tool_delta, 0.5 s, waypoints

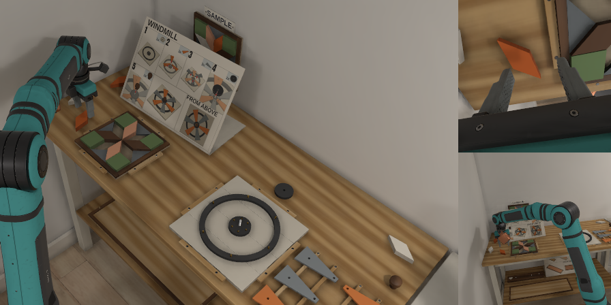R -397 1102 1251, 0 100 0, 73 0 -68, 58. Camera 1176, 5 71 70, 100 -7 0

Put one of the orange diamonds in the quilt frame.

R498474502501500484500
